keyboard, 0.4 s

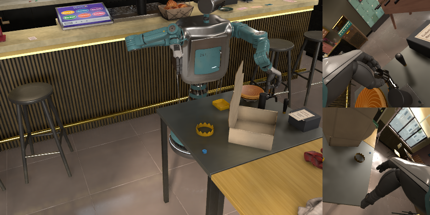R 80 727 1703, 0 100 0, 6 0 -100, 96, tips 15 -12 123, 21 106 124, 4 106 125. L 639 850 1672, -1 100 -1, -92 -1 -39, 30, tips 14 -22 124, 24 -68 125, 7 -68 126. Base. Camera 997, -2 50 86, 100 3 0

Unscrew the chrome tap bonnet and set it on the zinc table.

L> a2 f1 s1 e28 z10 thumb 0 6 0 index 0 -8 0 middle 0 -8 0
